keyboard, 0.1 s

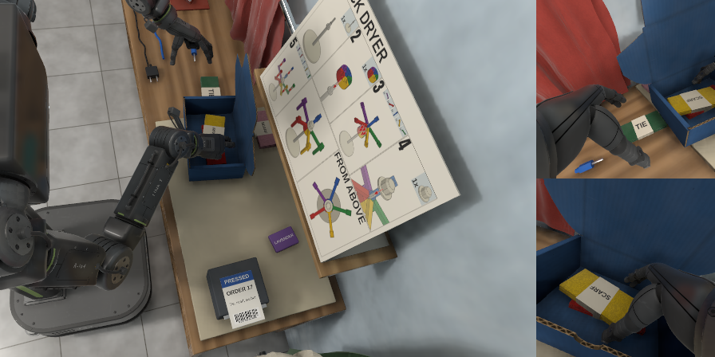R 33 998 550, 3 92 39, 99 -7 8, 81, tips 13 -8 104, 20 86 105, 5 86 105, -8 34 55, -18 33 49. L -41 915 754, 13 92 -36, -98 6 -20, 81, tips 12 10 103, 20 -89 104, 5 -89 105, -8 -34 55, -18 -32 50. Base. Camera 1056, 17 90 41, 98 -18 0

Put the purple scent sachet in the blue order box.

R> d1 r8 s8 i1 q4 j1
